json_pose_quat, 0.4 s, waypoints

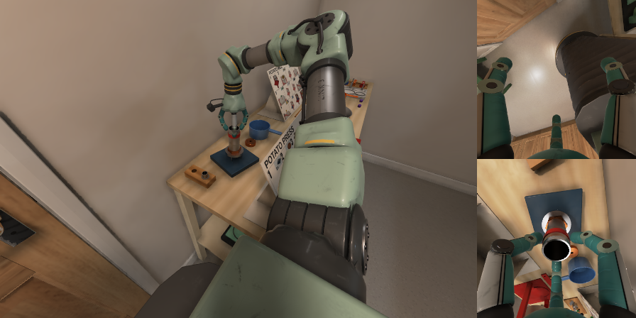R 406 -594 167, 0 0 -100, 57 -82 0, 51, tips 0 -33 147, 29 17 147, -29 17 146. L 282 136 222, 0 0 -100, 0 -100 0, 142, tips 0 82 147, 71 -41 147, -71 -41 147. Base. Head -59 41. Camera 68 -74 552, 39 -64 -66, -85 -52 0
{"right": {"position": [0.406, -0.594, 0.167], "rotation": [0.002, 0.954, 0.298, 0.000], "gripper": 0.051, "thumb": [0.000, -0.033, 0.147], "index": [0.029, 0.017, 0.147], "middle": [-0.029, 0.017, 0.146]}, "left": {"position": [0.282, 0.136, 0.222], "rotation": [0.001, -1.000, 0.000, 0.001], "gripper": 0.142, "thumb": [0.000, 0.082, 0.147], "index": [0.071, -0.041, 0.147], "middle": [-0.071, -0.041, 0.147]}, "base": [0.000, 0.000, 0.000], "head": [-1.022, 0.715]}

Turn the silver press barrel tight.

{"right": {"rotation": [0.002, 0.955, 0.297, 0.000], "gripper": 0.046, "thumb": [0.000, -0.029, 0.147], "index": [0.025, 0.015, 0.147], "middle": [-0.026, 0.015, 0.146]}}
